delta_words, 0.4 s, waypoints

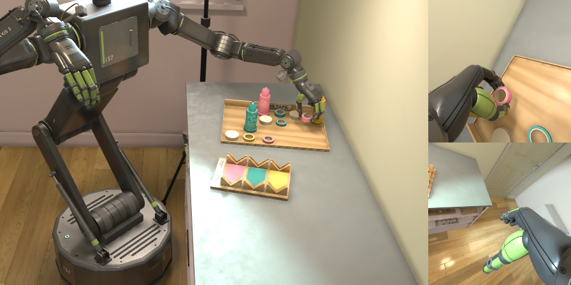R -307 669 1199, 0 100 0, 76 0 -66, 96, tips 15 -12 123, 21 106 124, 4 106 125, -13 107 122, -28 104 102. L 406 1014 1709, 2 100 -1, -82 2 57, 35, tips 15 -22 124, 23 -72 125, 6 -73 125, -10 -40 59, -21 -40 53. Base. Camera 1081, 3 56 83, 100 -5 0

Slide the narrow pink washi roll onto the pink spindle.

R left 1 away 1 tipaway 0 L left 69 up 53 away 53 ccw 15 close 15t500488498i499506499m500506498r500499499l500499498 B500500500
